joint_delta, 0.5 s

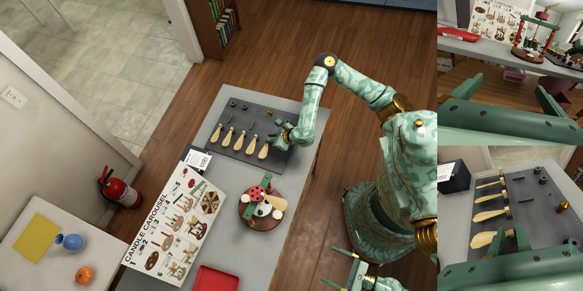R joints 137 36 -123 118 -152 100 78, 605 -240 75, 65 -38 -66, -44 -89 8, 23. L joints -51 62 35 144 -50 -7 -69, 432 289 17, 87 -47 -17, -47 -88 3, 110. Torso joints 181. Base. Camera 598 398 1263, 18 -46 -87, -98 1 -20

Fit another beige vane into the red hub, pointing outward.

R490501497494492493504477 B500500500
